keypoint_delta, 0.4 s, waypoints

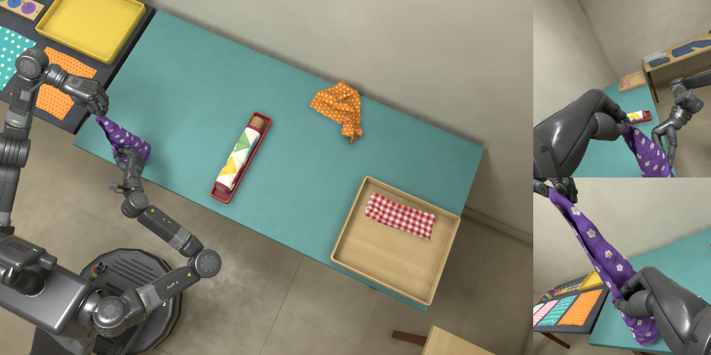R -506 1421 500, -74 37 56, 56 -11 82, 0, tips 15 41 125, 22 51 126, 4 50 125, -13 47 122, -28 49 110. L -493 1209 550, 28 90 -32, -93 34 14, 0, tips 14 -40 125, 21 -51 126, 4 -48 126, -12 -47 122, -27 -49 110. Base. Camera 1626, 1 96 28, 100 -1 0

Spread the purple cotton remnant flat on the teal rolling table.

R513481488509526490513524498t502514495i499491496m500497499r500501500l500500500 L484506487509501513510501519t502484495i499508497m501504497r500499500l500500500
